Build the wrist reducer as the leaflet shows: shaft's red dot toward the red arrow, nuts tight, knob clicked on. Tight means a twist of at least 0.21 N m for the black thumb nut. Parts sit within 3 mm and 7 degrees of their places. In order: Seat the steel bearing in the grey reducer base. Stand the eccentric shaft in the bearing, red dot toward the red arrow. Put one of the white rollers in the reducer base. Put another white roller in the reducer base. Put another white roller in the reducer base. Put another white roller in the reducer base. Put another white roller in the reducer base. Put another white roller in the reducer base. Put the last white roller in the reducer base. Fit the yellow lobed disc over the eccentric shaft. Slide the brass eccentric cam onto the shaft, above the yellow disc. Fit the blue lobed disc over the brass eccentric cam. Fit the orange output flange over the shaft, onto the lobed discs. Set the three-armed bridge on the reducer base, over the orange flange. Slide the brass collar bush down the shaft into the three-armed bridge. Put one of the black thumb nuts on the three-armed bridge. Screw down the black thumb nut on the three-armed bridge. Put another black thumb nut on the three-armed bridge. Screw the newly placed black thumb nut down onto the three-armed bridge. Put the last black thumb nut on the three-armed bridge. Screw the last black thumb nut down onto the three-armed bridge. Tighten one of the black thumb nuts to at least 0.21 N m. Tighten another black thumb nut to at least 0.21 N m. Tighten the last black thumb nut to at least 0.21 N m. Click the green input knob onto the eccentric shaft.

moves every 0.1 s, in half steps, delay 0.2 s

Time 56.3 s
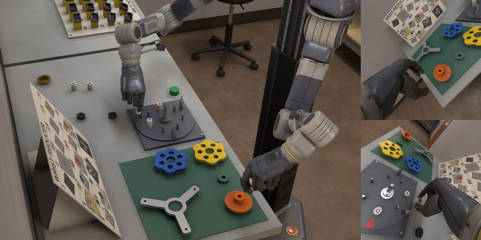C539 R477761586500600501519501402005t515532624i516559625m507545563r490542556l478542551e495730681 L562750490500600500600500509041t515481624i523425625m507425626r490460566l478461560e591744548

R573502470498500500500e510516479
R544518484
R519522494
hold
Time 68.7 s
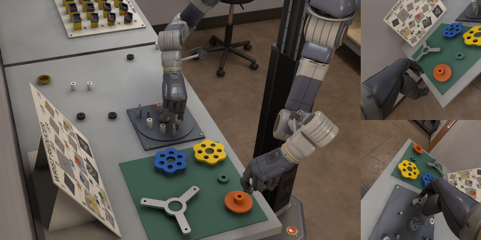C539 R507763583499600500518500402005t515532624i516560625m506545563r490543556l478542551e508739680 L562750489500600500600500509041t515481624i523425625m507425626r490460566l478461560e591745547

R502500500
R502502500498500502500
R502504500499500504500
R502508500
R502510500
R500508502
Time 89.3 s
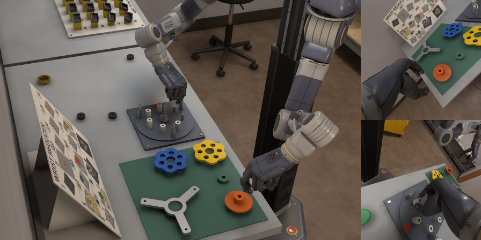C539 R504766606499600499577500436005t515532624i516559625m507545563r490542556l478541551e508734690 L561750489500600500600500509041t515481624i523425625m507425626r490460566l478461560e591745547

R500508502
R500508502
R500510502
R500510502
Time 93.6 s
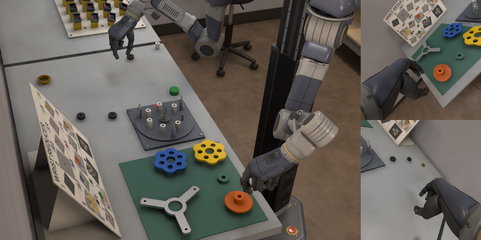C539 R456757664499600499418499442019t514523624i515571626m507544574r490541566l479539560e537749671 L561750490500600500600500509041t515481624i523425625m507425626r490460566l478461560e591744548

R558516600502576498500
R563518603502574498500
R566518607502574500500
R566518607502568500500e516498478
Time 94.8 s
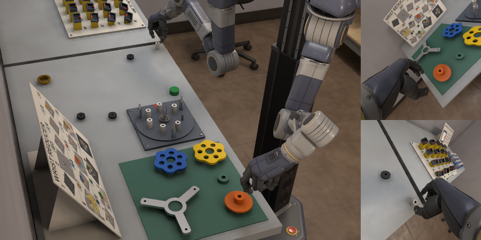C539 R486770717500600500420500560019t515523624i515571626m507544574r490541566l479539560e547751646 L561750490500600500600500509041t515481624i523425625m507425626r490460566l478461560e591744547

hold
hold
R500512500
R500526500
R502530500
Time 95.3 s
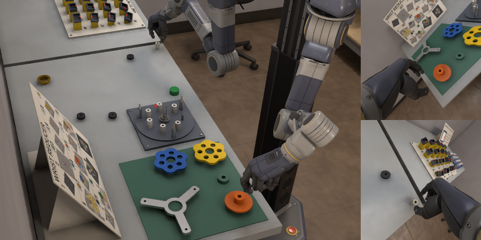C539 R486770717500600500420500560019t515523624i515571626m507544574r490541566l479539560e547751646 L561750490500600500600500509041t515481624i523425625m507425626r490460566l478461560e591744547

R502526500
R502514502
hold
hold
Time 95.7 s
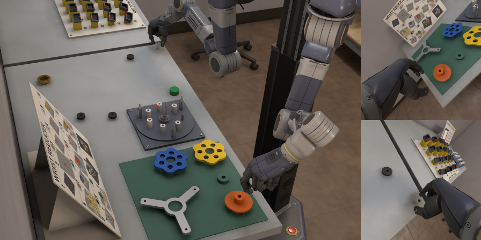C539 R486776717500600500420500560019t515523624i515571626m507544574r490541566l479539560e549750643 L561750489500600500600500509041t515481624i523425625m507425626r490460566l478461560e591744548

hold
Rt500504501i500494500
hold
Rt500505500i500493500
Rt501506500i501493500
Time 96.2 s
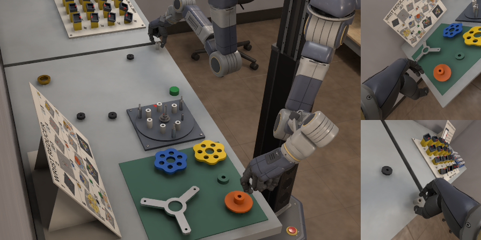C539 R486776717500600500420500560015t515525625i515568626m507544574r490541566l479539560e549750643 L561750489500600500600500509041t515481624i523425625m507425626r490460566l478461560e591744548

Rt500506500i501493500
Rt500505500i501493500
Rt500503499i500496499
Rt501507498i501492497m500500499r500500499l500500499
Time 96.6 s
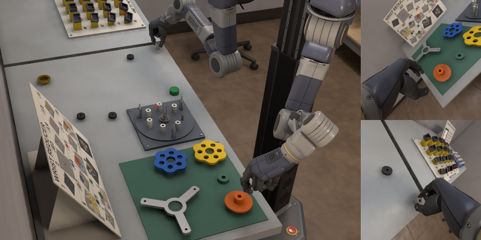C539 R486776717500600500420500560007t515530625i516561626m507544574r490541566l479539560e549750643 L561750489500600500600500509041t515481624i523425625m507425626r490460566l478461560e591744548

Rt501512496i502489495m500500497r500500497l500500497
Rt501513496i502488496l501500497
Ri502489496m500500497r500500497
Rm500500497r500500497l501501497
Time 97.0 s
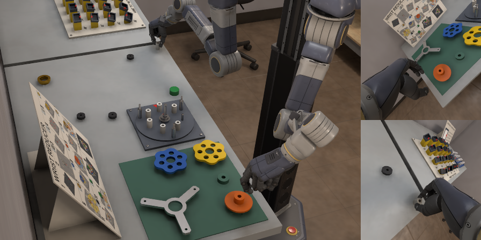C539 R486776717500600500420500560005t515531625i516559625m507544572r490540564l479539558e549750643 L561750489500600500600500509041t515481624i523425625m507425626r490460566l478461560e591744548

Rt501511497i502488496m500500497
Rm500500497r500500497l500500498
Rm500500497r500500497l500500498
R500488498
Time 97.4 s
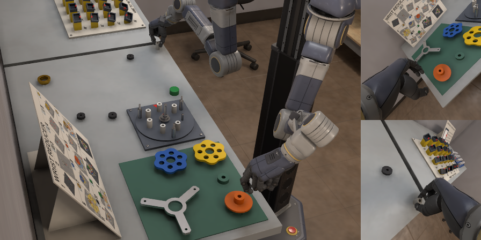C539 R486776717500600500420500560005t515532624i516559625m507544568r491540561l479540555e549750643 L561750489500600500600500509041t515481624i523425625m507425626r490460566l478461560e591744548

R496464493500496500500m500500497r499501498l500501498
R482452465500486500500
R464460426500470500500
R451472396500456500500m500501498r500501499l500501499
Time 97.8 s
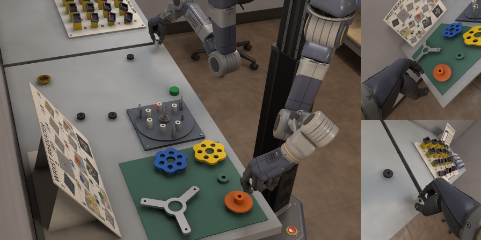C539 R485771715500600500418500557005t515532624i516559625m507544565r490541558l479540552e548750644 L561750490500600500600500509041t515481624i523425625m507425626r490460566l478461560e591744548

R447478385500448500500
R444480383498444500500
R444480383498438500500r500501499
R450480382498434500500
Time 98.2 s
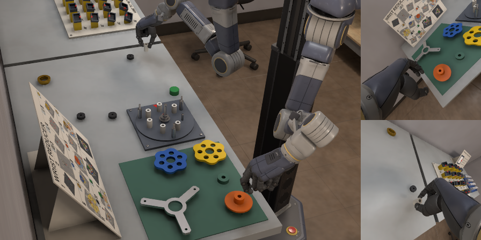C539 R473765692500600501404500526005t515532624i516559625m507545563r490542557l478541551e551750644 L562750489500600500600500509041t515481624i523425625m507425626r490460566l478461560e591744548

R457482378498432500500
R473482375498430500500
R491484371498428500500
R513486372498426500500
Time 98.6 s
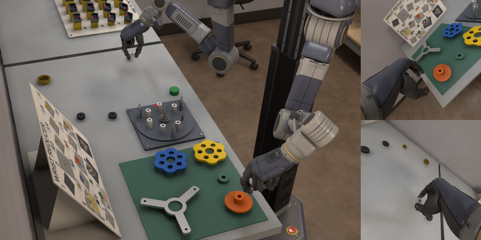C539 R462761665500600500403500476005t515532624i516559625m507545563r490542556l478541551e548751650 L561750490500600500600500509041t515481624i523425625m507425626r490460566l478461560e591744548

R535490376498426500500
R557492383498428500500
R577496393498430500500
R590498405498430500500
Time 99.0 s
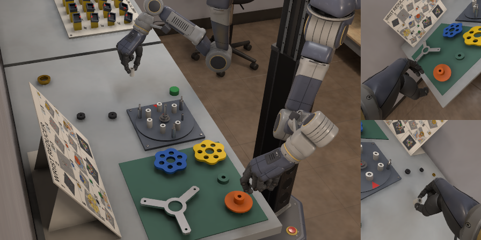C539 R466759636500600500431500428005t515532624i516559625m507545563r490542556l478541551e544751654 L561750489500600500600500509041t515481624i523425625m507425626r490460566l478461560e591744548

R600500413498434500500
R605502416500438498500
R605502418500442498500
R600504423498448498500
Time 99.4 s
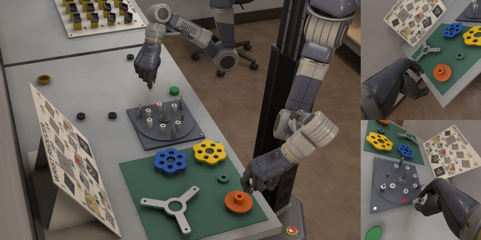C539 R487758615499600500476500403005t515532624i516559625m507545563r490542556l478541551e549751654 L562750489500600500600500509041t515481624i523425625m507425626r490460566l478461560e591744548

R594504431498456498500e518498506
R573510448500470498500
R541522471498484500500
R518524488
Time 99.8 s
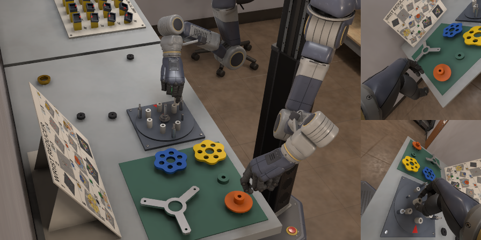C539 R508759598500600500513500401005t515532624i516559625m507545563r490542556l478541551e554750656 L562750489500600500600500509041t515481624i523425625m507425626r490460566l478461560e591744548

R504512499
R500502502500500498500
hold
hold
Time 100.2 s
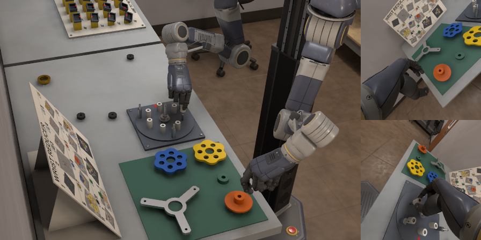C539 R511763595500600500518500402005t515532624i516559625m507545563r490542556l478541551e558749657 L562750489500600500600500509041t515481624i523425625m507425626r490460566l478461560e591744547

R498502502
R498504500498500502500
R500506500
R500508502
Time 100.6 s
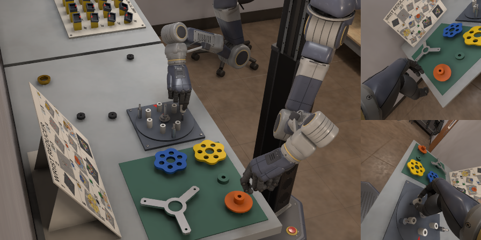C539 R511763595500600500518500402005t515532624i516559625m507545563r490542556l478541551e558749657 L562750489500600500600500509041t515481624i523425625m507425626r490460566l478461560e591744547

R500510502
R500510502
R502510502
R502508502
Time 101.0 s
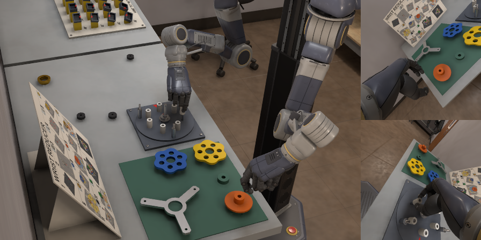C539 R511765595500600500518500402005t515532624i516559625m507545563r490542556l478541551e559749656 L562750489500600500600500509041t515481624i523425625m507425626r490460566l478461560e591744547

R500508502
R500510502
R500510502
R500508502
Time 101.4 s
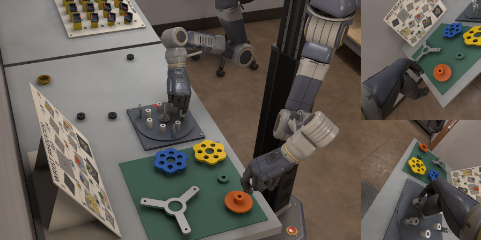C539 R511768595500600500518500402005t515532624i516559625m507545563r490542556l478541551e561749656 L562750489500600500600500509041t515481624i523425625m507425626r490460566l478461560e591744547

R500508502
R500510502
R500510502
R500508502
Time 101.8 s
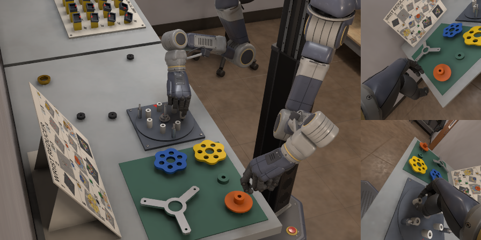C539 R511770594500600500518500402005t515532624i516559625m507545563r490542556l478541551e562748656 L562750489500600500600500509041t515481624i523425625m507425626r490460566l478461560e591744547

R500508502
R500510502
R500508502
hold
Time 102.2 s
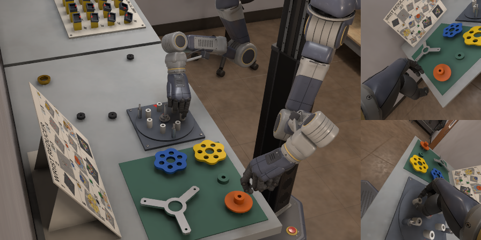C539 R511772594500600500518500402005t516532624i516559625m507545563r490542556l478541551e563748656 L562750489500600500600500509041t515481624i523425625m507425626r490460566l478461560e591744547

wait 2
Lt500504501i500496501m499504498
Lt500513502i498486502m499518487
Lt500523500i495479500m499529468
Lt500525497i495476497m500523459
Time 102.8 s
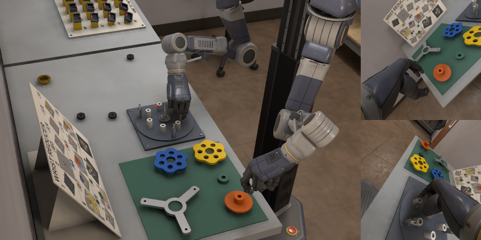C539 R511773594500600500518500402005t516532624i516559625m507545563r490542556l478541551e564748656 L562750489500600500600500509043t515484625i523422626m506429624r490460566l478461560e591744547

Lt500518497i494484497m501511466
Lm501503486
Lm500501494
Lm500500497
